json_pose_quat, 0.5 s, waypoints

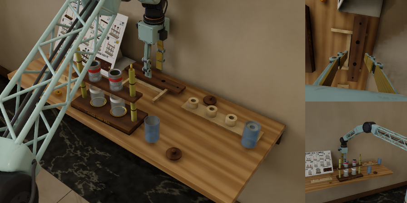R 1071 125 76, 0 0 -100, 96 -26 0, 72. Base. Camera -164 -387 957, 72 30 -63, 39 -92 0
{"arm": {"position": [1.071, 0.125, 0.076], "rotation": [0.000, 0.795, 0.607, 0.002], "gripper": 0.072}, "base": [0.000, 0.000, 0.000]}

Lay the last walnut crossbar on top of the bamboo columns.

{"arm": {"position": [1.071, 0.125, 0.040]}}
